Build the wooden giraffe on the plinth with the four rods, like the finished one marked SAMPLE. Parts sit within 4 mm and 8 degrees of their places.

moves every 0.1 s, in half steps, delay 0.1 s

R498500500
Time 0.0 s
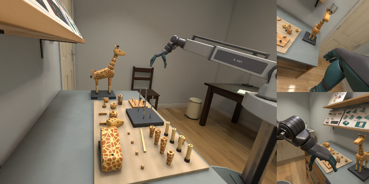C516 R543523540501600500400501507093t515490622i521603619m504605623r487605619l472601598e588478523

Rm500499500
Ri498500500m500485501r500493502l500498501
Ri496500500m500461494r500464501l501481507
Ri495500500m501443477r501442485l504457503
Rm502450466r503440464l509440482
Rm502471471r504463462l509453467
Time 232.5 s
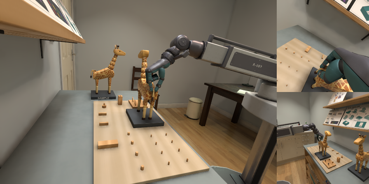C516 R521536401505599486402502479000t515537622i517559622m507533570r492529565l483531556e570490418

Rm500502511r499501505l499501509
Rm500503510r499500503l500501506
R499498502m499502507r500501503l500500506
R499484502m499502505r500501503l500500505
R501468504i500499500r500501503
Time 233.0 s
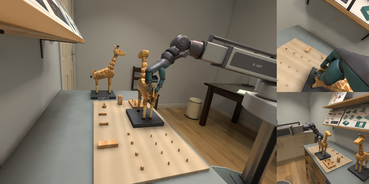C516 R521535401505599486402502479001t515533622i516563622m507535584r492530572l482531565e570490418

R506466515r500501503
R514472531r500501503l500501502
R522480554505498503500l500501502
R529484575511498503500l500501502
R529492590517498504500
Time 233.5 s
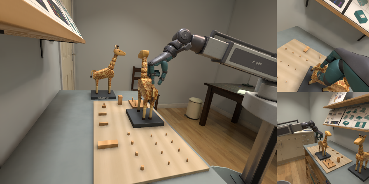C516 R524528407504599487402502479002t515533622i516562622m506536586r492531578l482532569e573484423

R522502596522500505500
R512512598524500506500
R502520598527498508500
R489532594529496507500
R475542589531498507500
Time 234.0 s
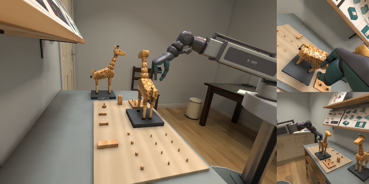C516 R529529433499600507403501478002t515533622i516562622m506536586r492532578l482532570e580484436

R460550580531498509500
R449558567531496509500
R440564556531496509500
R435568545529498509500
R433574536527496510500
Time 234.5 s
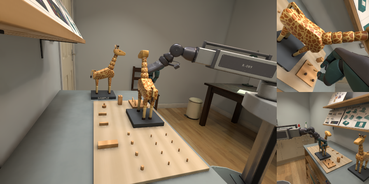C516 R518543454492594533403501475002t515533622i516562622m506536586r492532578l482532570e573497443

R433576529527496508500
R442574523522498507500
R453570518516498506500
R468554512511498503500
R482538509507498502500
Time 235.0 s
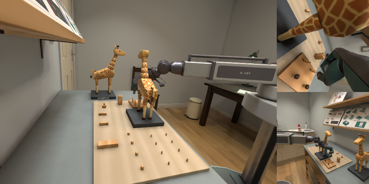C516 R503562462485584552404501472002t515533622i516562622m506536586r492532578l482532570e561516443

R491520504
hold
hold
hold
R498512509500500502500
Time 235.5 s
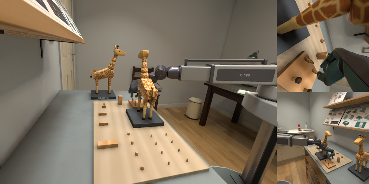C516 R500567464484582554404500471002t515533622i516562622m506536586r492532578l482532570e559521443

R494522516499500502500
R492524518
R494522518
R496520516
R497518511
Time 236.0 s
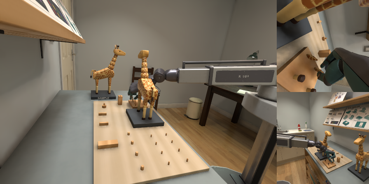C516 R499572467483583554404499471002t515533622i516562622m506536586r492532578l482532570e558525446

R498510507
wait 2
Rt500502500i500498500
Rt500505500i500495499
hold
Rt500505500i501495499
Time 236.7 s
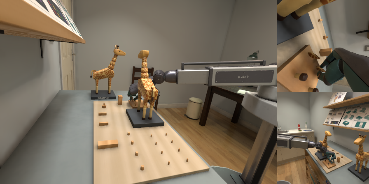C516 R499574469483583554404499471000t515535622i516560622m506536586r492532578l482532570e558527448

Rt500504500i501496499
Rt500504500i501496499
Rt500502499i500498500
Rt501507497i501494498m500499498r500499498l501500499
Rt501511495i501489496m501498496r500499496l502499496
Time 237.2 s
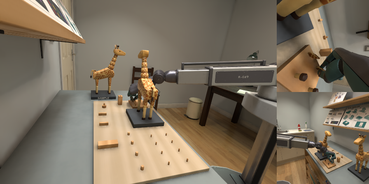C516 R499574469483583554404499471000t515538623i517556621m506537586r492532578l482532570e558527448

Rt501511495i502489496m501498496
Rm501498496r500499496l502499496
Rm500498496r500499496l501499496
Rm500498496r500499496l501499496
Rm500498496r500499496l501499496
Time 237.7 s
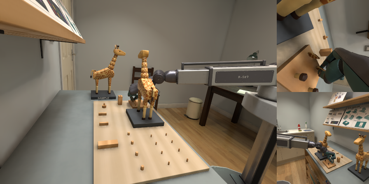C516 R499574469483583554404499471000t515539621i518554621m507535582r492530573l483531564e558527448

Rm500499496r500499496l501500497
Rm500499496r500499496l501500497
R500498500m500499496r500499496
R500494500m500499496r500499496l500501498
R500486500m500499496r500500496
R500478500m500499496l500501499
R502466501499496502500m500500496
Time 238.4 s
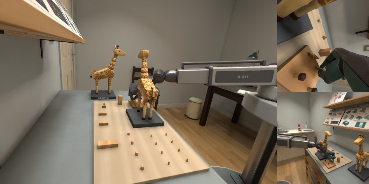C516 R499572469483583554404499471000t516539621i518554621m506532575r492528566l484530557e558525448

R505452503497492503500r499500497
R512432505495482503500
R520416505493474504500
R529412507491468506500
R533416508491464506500
